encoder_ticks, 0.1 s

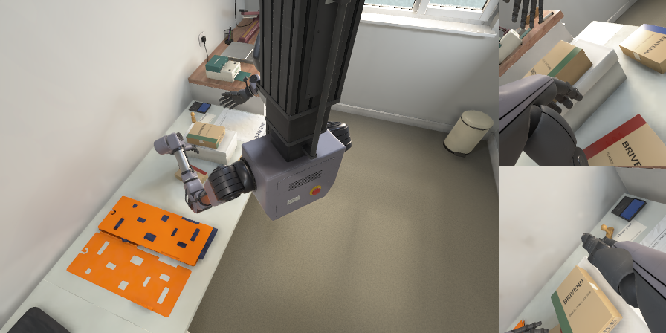R joints 56 -3 54 53 -83 41, 700 -34 297, -30 91 -29, 88 15 -45, 29, tips 55 104 74, 30 143 97, 5 153 102, -20 145 97, -44 122 85. L joints 27 13 95 44 -98 -46, 557 262 147, 0 0 -100, -54 84 0, 96, tips 15 19 119, 27 -113 120, 5 -114 121, -17 -114 118, -41 -109 98. Torso joints 630. Base. Camera -502 376 1259, 59 -26 -76, -45 -89 -4
2687,2016,2667,2648,1100,2514,29,55,104,74,30,143,97,5,153,102,-20,145,97,-44,122,85,2351,2200,3125,2550,939,1527,96,15,19,119,27,-113,120,5,-114,121,-17,-114,118,-41,-109,98,630,0,0,2048

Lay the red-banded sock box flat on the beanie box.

2687,2016,2668,2648,1100,2515,29,55,104,74,30,143,97,5,153,102,-20,144,98,-44,122,85,2330,2215,3117,2564,962,1509,96,15,20,120,27,-113,120,5,-113,121,-17,-114,118,-42,-110,98,629,0,0,2048
